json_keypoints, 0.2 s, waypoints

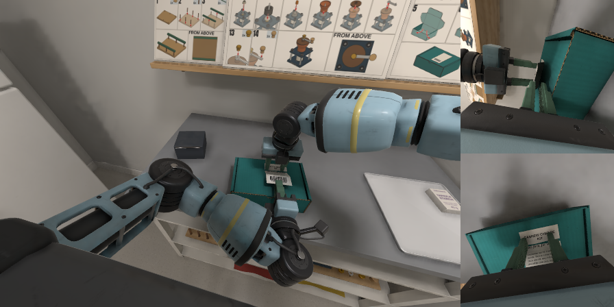R 573 -40 93, 15 2 -99, 11 -99 0, 40. L 490 -53 98, 99 11 -11, -11 0 -99, 10. Base. Head 14 44. Camera 170 20 515, 70 17 -69, 24 -97 0
{"right": {"points": [555.8, -41.7, 212.0, 570.1, -9.8, 93.3, 576.8, -69.4, 93.3]}, "left": {"points": [371.5, -66.5, 111.0, 488.4, -53.4, 83.0, 491.7, -53.3, 112.3]}, "base": [0.0, 0.0, 0.000], "head": [0.242, 0.761]}

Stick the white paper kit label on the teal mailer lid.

{"right": {"points": [555.9, -42.1, 208.0, 570.2, -10.2, 89.3, 576.9, -69.9, 89.3]}, "left": {"points": [369.8, -67.2, 112.0, 486.5, -54.0, 81.9, 490.2, -53.9, 116.7]}, "base": [0.0, -0.1, 0.000], "head": [0.239, 0.761]}
